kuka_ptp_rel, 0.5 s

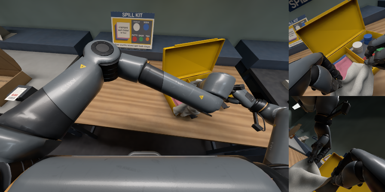R joints -22 24 42 123 111 -72 -58, 419 -378 246, 55 49 -68, 51 45 74, 0, tips 16 37 125, 24 51 125, 6 50 126, -14 43 56. L joints 97 4 -87 96 58 -82 128, 415 -276 232, -7 -21 -97, -99 -12 9, 0, tips 16 -39 124, 24 -53 126, 6 -53 123, -14 -43 56. Torso joints 712. Base. Head 0 55. Camera 122 0 656, 57 0 -82, 0 -100 0

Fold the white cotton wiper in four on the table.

R: PTP_REL {A1 -0.07, A2 0.19, A3 0.35, A4 0.56, A5 0.12, A6 0.05, A7 0.69}
L: PTP_REL {A1 0.19, A2 0.27, A3 0.47, A4 0.20, A5 0.28, A6 -0.31, A7 -0.26}
L: GRIP(30.1)
L: SET_thumb({thumb_x -1.4, thumb_y 31.8, thumb_z 6.3})
L: SET_index({index_x 2.7, index_y -29.2, index_z 4.1})
L: SET_middle({middle_x 0.0, middle_y -22.7, middle_z 3.5})
L: SET_ring({ring_x -0.1, ring_y 2.0, ring_z 9.9})
